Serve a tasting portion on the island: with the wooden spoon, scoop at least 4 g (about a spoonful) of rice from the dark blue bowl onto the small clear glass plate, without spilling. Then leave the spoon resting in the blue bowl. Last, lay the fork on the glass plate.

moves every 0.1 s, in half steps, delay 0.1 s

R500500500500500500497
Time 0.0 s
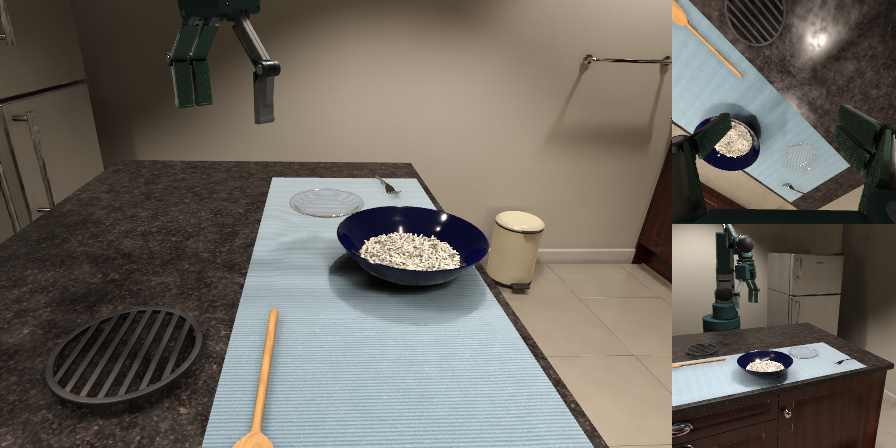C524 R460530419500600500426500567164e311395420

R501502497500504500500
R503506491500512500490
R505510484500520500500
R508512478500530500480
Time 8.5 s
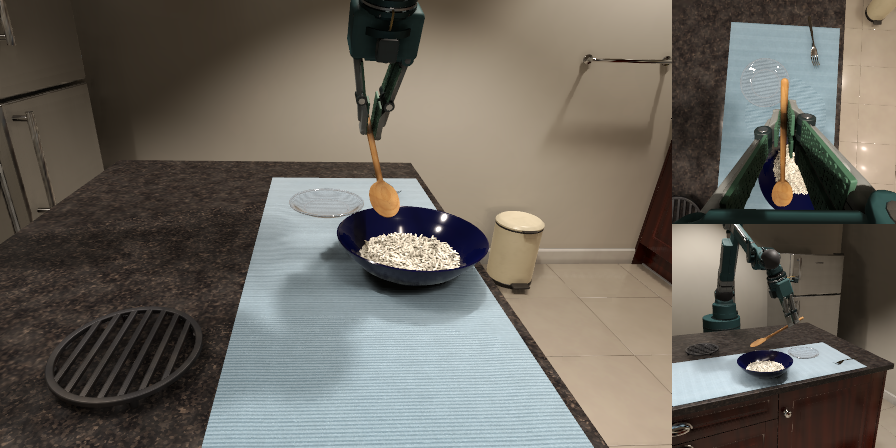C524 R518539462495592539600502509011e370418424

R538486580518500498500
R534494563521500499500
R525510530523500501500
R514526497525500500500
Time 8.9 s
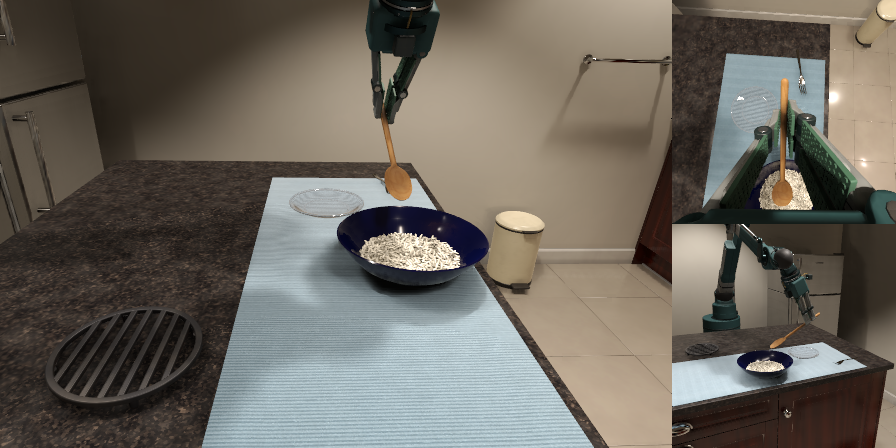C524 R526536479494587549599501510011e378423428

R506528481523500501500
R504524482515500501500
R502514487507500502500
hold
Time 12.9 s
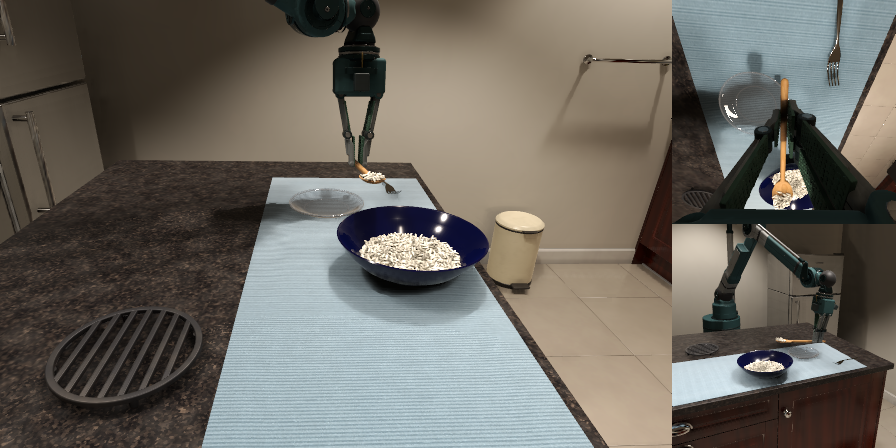C524 R513567500502599485600500509011e377428456

R464500580
R464500580
R464500580
R464500580
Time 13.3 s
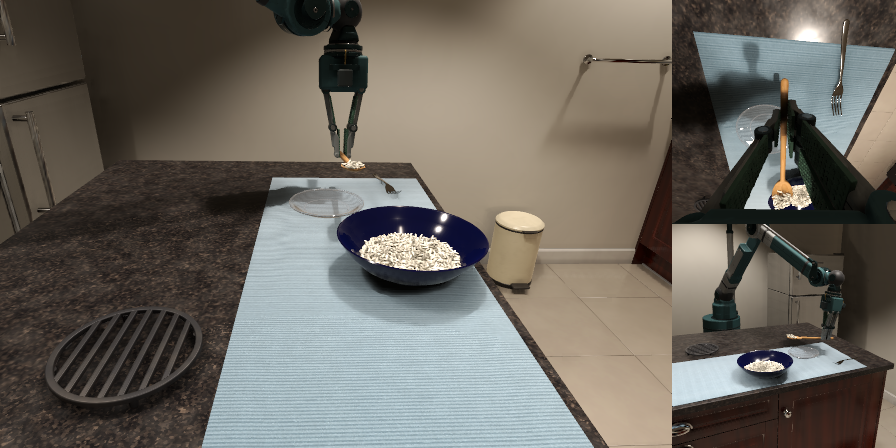C524 R505568515502599485600500510011e374428463

R462500582
R462502580
R464504580
R465506577
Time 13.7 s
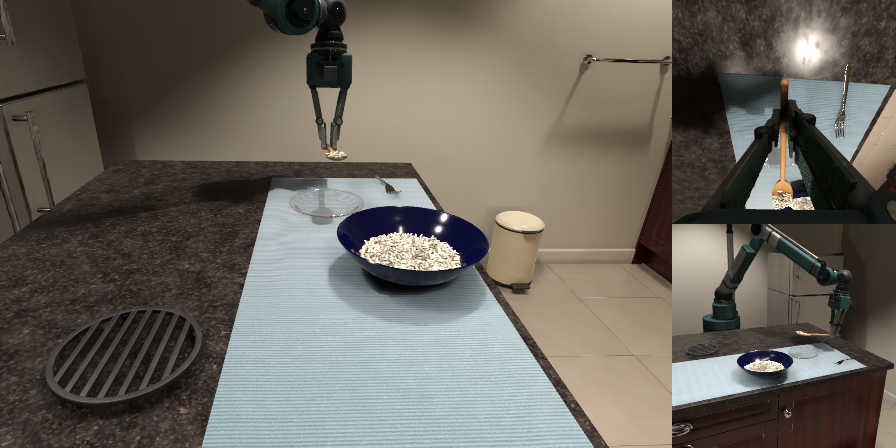C524 R497568533502599485600500509011e371428470

R469516565504500501500
R477528550506500500500
R486538528509498501500
R494542508509500501500
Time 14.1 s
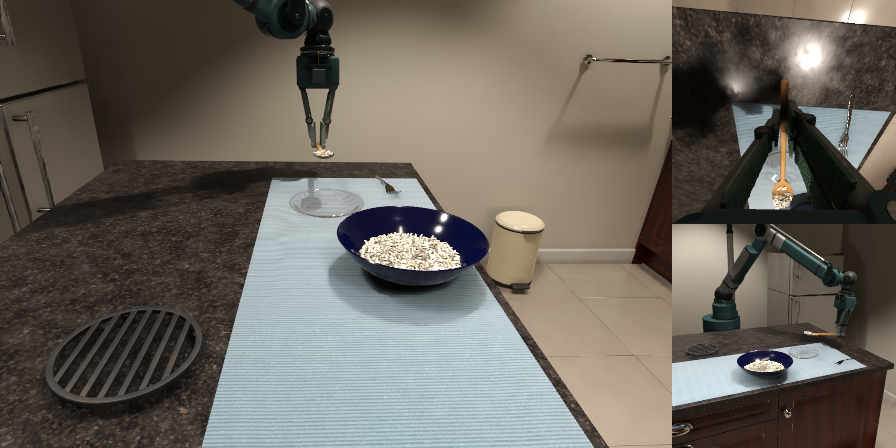C524 R489571550502599487600499510011e369430476

R500536494507500502500
R501526496505500503500
R501514497503500501500
hold
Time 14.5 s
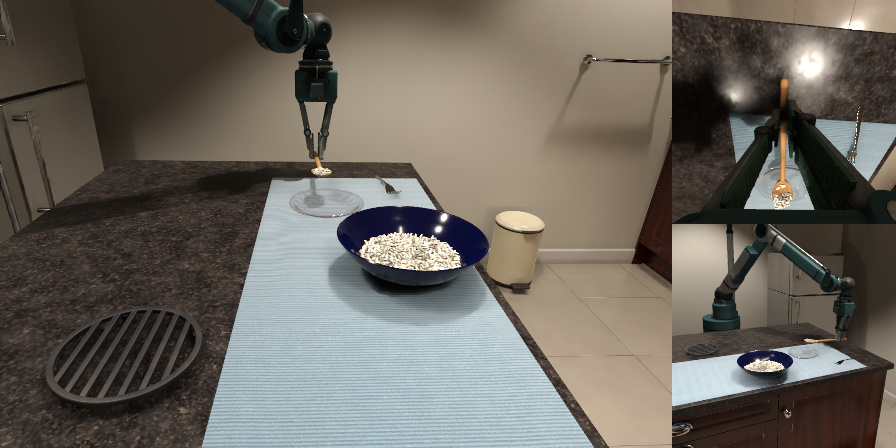C524 R488579551501600492599500510011e371432476

hold
hold
hold
hold
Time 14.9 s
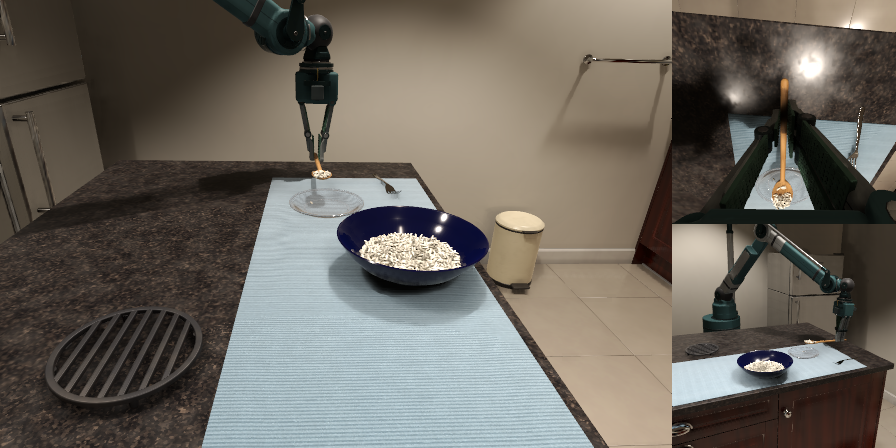C524 R488580550501600493600500510011e371432476

R500498500506500500500
R501494497513500500500
R501484491524500502500
R502474489533502504500
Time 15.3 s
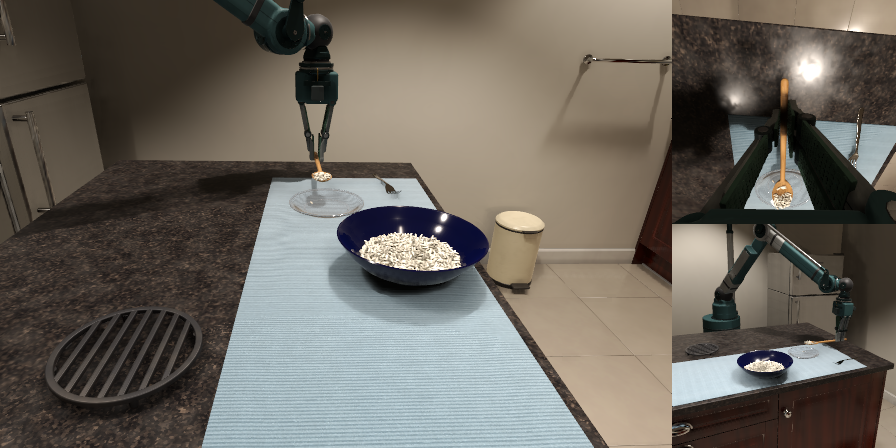C524 R488579550501600497599500510011e371431474

R502456482537502504500
R501446478537500504500
R503440472539500504500
R502440470539500504500
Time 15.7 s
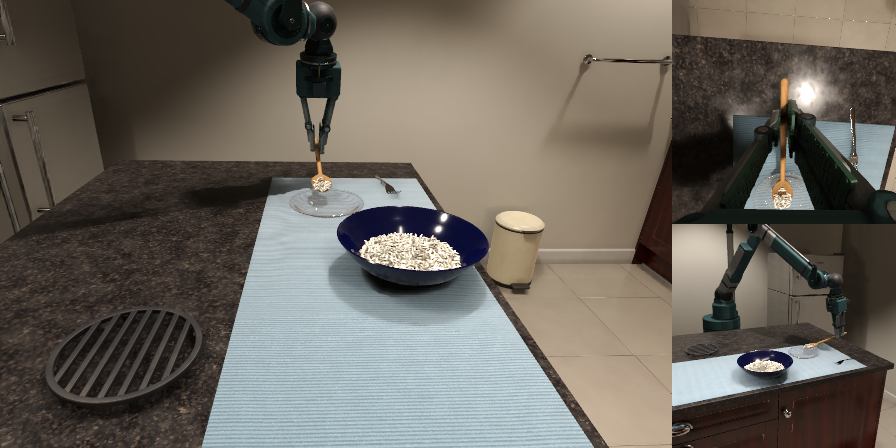C524 R489571547498598522600500510011e367423463

R502438463539500504500
R504438461539500504500
R504438456539500504500
R504442454539500504500
